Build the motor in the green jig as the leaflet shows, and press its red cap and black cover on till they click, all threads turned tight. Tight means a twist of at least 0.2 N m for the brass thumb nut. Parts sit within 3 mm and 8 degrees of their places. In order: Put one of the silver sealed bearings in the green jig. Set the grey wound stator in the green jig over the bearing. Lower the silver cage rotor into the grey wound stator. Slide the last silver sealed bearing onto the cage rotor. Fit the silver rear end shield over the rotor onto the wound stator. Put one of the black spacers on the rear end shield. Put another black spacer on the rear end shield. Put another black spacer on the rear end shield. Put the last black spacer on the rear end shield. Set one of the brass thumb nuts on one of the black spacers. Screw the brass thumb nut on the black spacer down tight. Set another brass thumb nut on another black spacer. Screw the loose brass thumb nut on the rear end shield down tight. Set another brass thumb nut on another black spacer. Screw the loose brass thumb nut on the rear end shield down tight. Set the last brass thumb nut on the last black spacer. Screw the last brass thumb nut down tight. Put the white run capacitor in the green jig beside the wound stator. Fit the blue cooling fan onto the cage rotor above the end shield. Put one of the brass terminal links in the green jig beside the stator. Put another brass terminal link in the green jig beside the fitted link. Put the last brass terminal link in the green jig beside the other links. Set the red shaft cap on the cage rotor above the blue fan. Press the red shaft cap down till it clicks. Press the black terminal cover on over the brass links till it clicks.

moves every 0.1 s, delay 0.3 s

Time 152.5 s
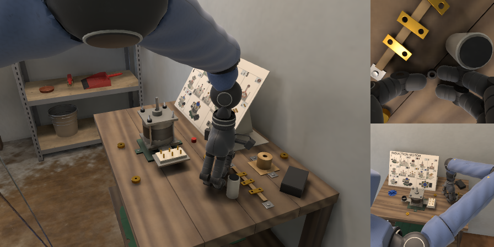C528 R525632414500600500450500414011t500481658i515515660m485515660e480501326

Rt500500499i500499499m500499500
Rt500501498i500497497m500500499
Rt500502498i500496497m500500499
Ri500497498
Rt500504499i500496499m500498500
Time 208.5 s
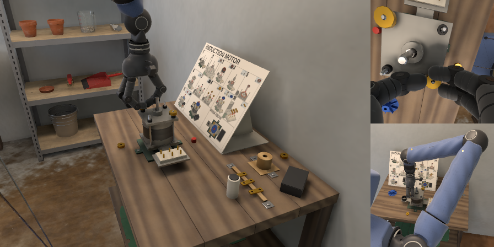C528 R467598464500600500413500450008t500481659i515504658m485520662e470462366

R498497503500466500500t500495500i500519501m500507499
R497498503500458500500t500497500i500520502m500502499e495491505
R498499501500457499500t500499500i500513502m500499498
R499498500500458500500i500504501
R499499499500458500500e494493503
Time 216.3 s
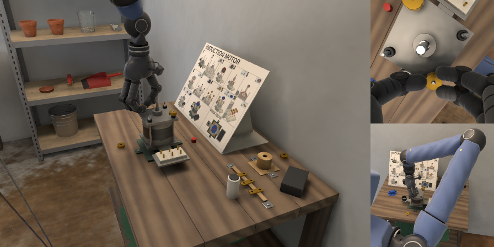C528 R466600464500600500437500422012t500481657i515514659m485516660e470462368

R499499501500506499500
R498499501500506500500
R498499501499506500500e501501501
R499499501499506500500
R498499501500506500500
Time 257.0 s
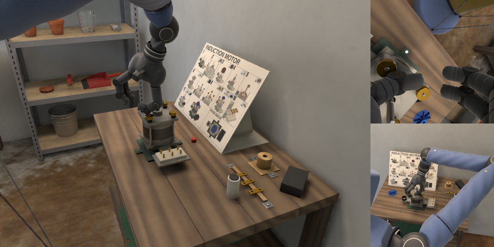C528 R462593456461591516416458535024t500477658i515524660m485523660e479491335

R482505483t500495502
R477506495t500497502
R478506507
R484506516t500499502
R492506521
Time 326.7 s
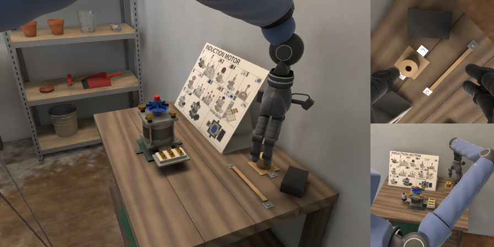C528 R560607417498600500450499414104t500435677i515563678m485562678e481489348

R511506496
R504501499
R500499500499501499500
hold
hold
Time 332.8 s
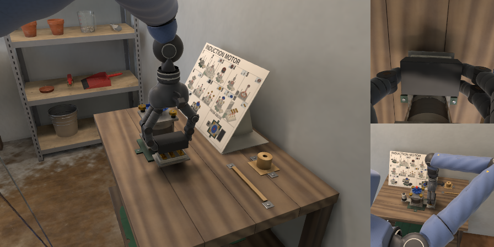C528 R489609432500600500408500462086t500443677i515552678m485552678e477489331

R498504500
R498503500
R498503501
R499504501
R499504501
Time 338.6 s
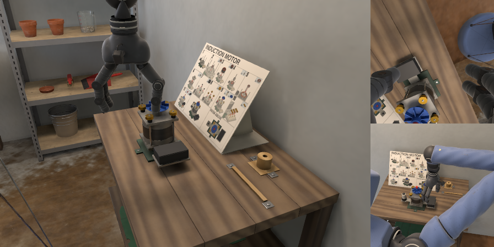C528 R466576418500600500401500511104t500436677i515562678m485562678e457465313

hold
hold
hold
hold
hold
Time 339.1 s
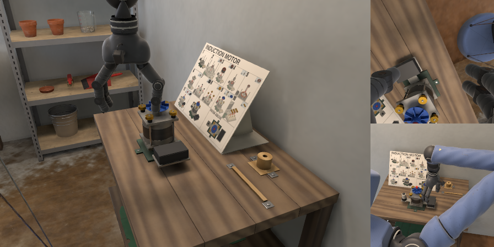C528 R466575418500600500401500511104t500436677i515562678m485562678e457465313

hold
hold
hold
hold
hold
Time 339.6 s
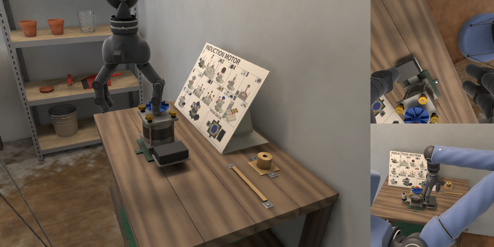C528 R466576418500600500401499511104t500436677i515562678m485562678e457465313

done
